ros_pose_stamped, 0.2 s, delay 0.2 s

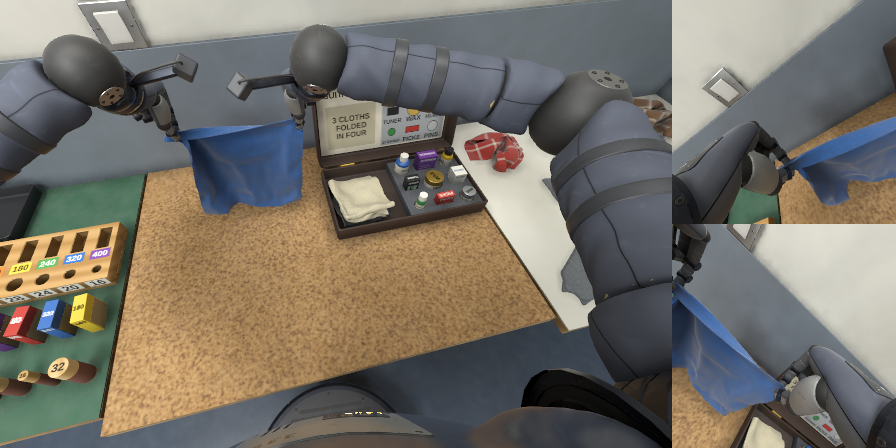R 621 -6 273, 17 0 -99, 97 20 17, 0, tips 16 41 124, 17 54 125, 6 45 63, -10 43 56, -22 42 51. L 625 229 269, 12 0 -99, -98 -17 -12, 0, tips 16 -39 123, 17 -53 124, 7 -45 62, -10 -43 56, -22 -42 51. Base. Head -8 55. Camera 122 -10 627, 57 -8 -82, -14 -99 0
right_pose: {position: {x: 0.6211, y: -0.0064, z: 0.2730}, orientation: {x: 0.630, y: 0.772, z: 0.054, w: 0.068}}
right_gripper: {position: 0.0000}
right_thumb: {thumb_x: 0.0160, thumb_y: 0.0407, thumb_z: 0.1238}
right_index: {index_x: 0.0165, index_y: 0.0543, index_z: 0.1249}
right_middle: {middle_x: 0.0062, middle_y: 0.0450, middle_z: 0.0626}
right_ring: {ring_x: -0.0101, ring_y: 0.0432, ring_z: 0.0557}
right_little: {little_x: -0.0220, little_y: 0.0419, little_z: 0.0507}
left_pose: {position: {x: 0.6250, y: 0.2288, z: 0.2693}, orientation: {x: -0.764, y: 0.643, z: -0.048, w: 0.038}}
left_gripper: {position: 0.0000}
left_thumb: {thumb_x: 0.0159, thumb_y: -0.0388, thumb_z: 0.1233}
left_index: {index_x: 0.0166, index_y: -0.0525, index_z: 0.1243}
left_middle: {middle_x: 0.0065, middle_y: -0.0454, middle_z: 0.0625}
left_ring: {ring_x: -0.0102, ring_y: -0.0429, ring_z: 0.0560}
left_little: {little_x: -0.0222, little_y: -0.0417, little_z: 0.0506}
base: {forward: 0.0000, left: 0.0000, turn_left: 0.000}
head: {pan: -0.140, tilt: 0.958}

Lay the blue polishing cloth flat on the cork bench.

right_pose: {position: {x: 0.6193, y: -0.0086, z: 0.2361}, orientation: {x: 0.631, y: 0.771, z: 0.055, w: 0.069}}
right_thumb: {thumb_x: 0.0193, thumb_y: 0.0718, thumb_z: 0.1076}
right_index: {index_x: 0.0223, index_y: 0.0245, index_z: 0.1085}
right_middle: {middle_x: 0.0061, middle_y: 0.0444, middle_z: 0.0633}
right_ring: {ring_x: -0.0102, ring_y: 0.0435, ring_z: 0.0556}
right_little: {little_x: -0.0216, little_y: 0.0419, little_z: 0.0507}
left_pose: {position: {x: 0.6222, y: 0.2306, z: 0.2299}, orientation: {x: -0.816, y: 0.576, z: -0.041, w: 0.028}}
left_thumb: {thumb_x: 0.0190, thumb_y: -0.0698, thumb_z: 0.1083}
left_index: {index_x: 0.0222, index_y: -0.0250, index_z: 0.1089}
left_middle: {middle_x: 0.0065, middle_y: -0.0455, middle_z: 0.0625}
left_ring: {ring_x: -0.0107, ring_y: -0.0433, ring_z: 0.0567}
left_little: {little_x: -0.0219, little_y: -0.0417, little_z: 0.0505}
head: {pan: -0.143, tilt: 0.957}
